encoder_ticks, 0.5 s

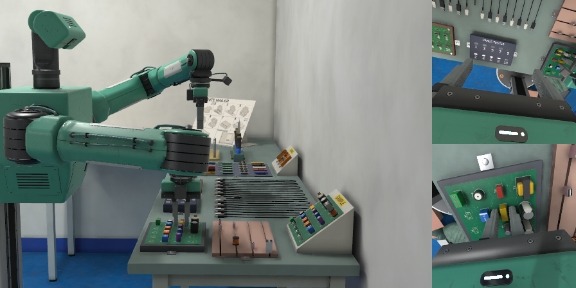R joints 88 21 -99 118 84 -83 8, 429 -12 40, 0 -1 -100, 100 -3 0, 20. L joints 114 58 -89 115 -70 103 -121, 482 281 292, 0 0 -100, 0 -100 0, 110. Torso joints 558. Camera 487 -1586 503, 3 99 -15, 100 -2 1
3052,2290,918,3385,3003,1108,2143,20,3340,2710,1033,3357,1256,3223,676,110,558

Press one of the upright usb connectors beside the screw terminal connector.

3091,2257,961,3305,3069,1076,2089,16,3342,2709,1034,3354,1258,3225,675,110,556
